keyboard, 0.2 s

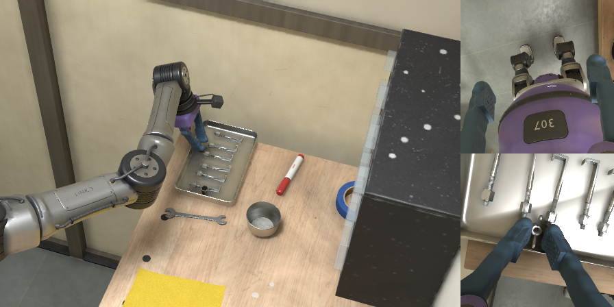R -14 1429 1270, 33 94 -10, -28 0 -96, 13. L -513 1201 1161, 0 100 0, 96 0 -28, 100. Camera 2342, 3 76 65, 100 -4 0

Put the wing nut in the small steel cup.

R> f6
